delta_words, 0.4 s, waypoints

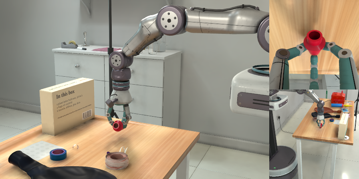R -47 391 1085, -1 100 1, -61 -1 79, 26, tips 0 -20 123, 19 11 123, -15 9 121. Camera 439, 0 24 97, 100 -1 0

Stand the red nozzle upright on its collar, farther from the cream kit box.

R right 30 down 2 near 12 tipnear 1 cw 47 tipright 5 close 15t500509496i489493495m507496496
